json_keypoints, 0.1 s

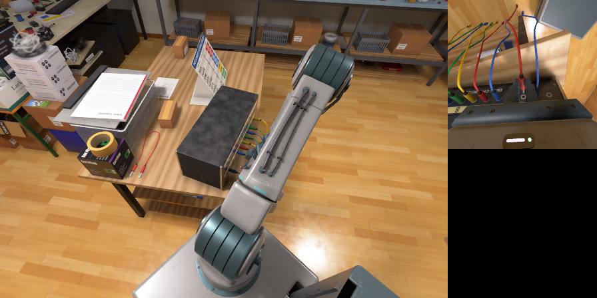R 288 -339 811, 36 15 -92, -39 92 0, 12. Base. Head -44 52. Camera -23 97 1615, 44 -43 -79, -70 -72 0
{"arm": {"points": [245.0, -357.2, 921.4, 294.6, -353.6, 811.0, 282.0, -323.9, 811.0]}, "base": [0.0, 0.0, 0.000], "head": [-0.771, 0.905]}

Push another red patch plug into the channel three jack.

{"arm": {"points": [251.4, -355.1, 922.7, 298.0, -346.6, 812.0, 290.0, -328.0, 811.9]}, "base": [0.1, 0.0, 0.000]}
